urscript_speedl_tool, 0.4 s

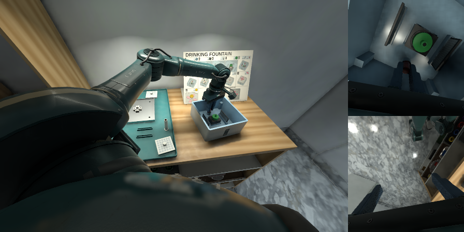R 396 163 -90, 0 100 0, -73 0 69, 110. L 201 435 482, 0 100 1, -86 1 -51, 15. Base. Head 43 46. Camera 483, 0 71 70, 100 0 0

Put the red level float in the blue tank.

speedl(in_tool([0.000, 0.000, 0.000, 0.00, 0.00, 0.00]), a=5) # right
rq_move(0) # right
speedl(in_tool([0.000, 0.000, 0.007, 0.00, 0.00, 0.00]), a=5) # left
rq_move(182) # left
set_base([0.000, 0.000, 0.000])
set_head([0.00, 0.00])
